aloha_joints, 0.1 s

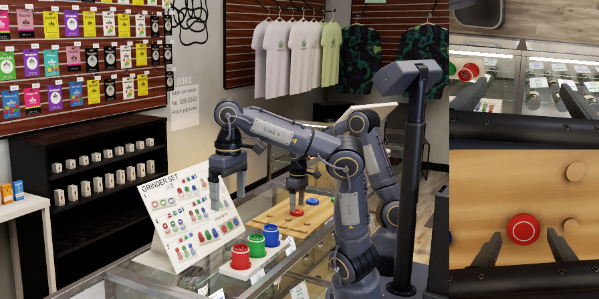R joints -26 27 -41 94 -3 61 -10, 470 -287 48, 0 0 -100, -1 100 0, 68. L joints -23 0 -46 59 -20 111 -32, 309 472 323, 0 0 -100, 0 100 0, 110. Torso joints 536. Base. Camera -368 1510 748, 54 -81 -23, -83 -55 0
[-0.404, 0.000, -0.807, 1.038, -0.347, 1.941, -0.556, 1.00, -0.449, 0.474, -0.708, 1.635, -0.047, 1.064, -0.175, 0.62, 0.536, 0.000, 0.000, 0.000]

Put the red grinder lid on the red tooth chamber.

[-0.404, 0.000, -0.807, 1.037, -0.346, 1.941, -0.556, 1.00, -0.441, 0.483, -0.705, 1.639, -0.043, 1.052, -0.179, 0.62, 0.536, 0.000, 0.000, 0.000]
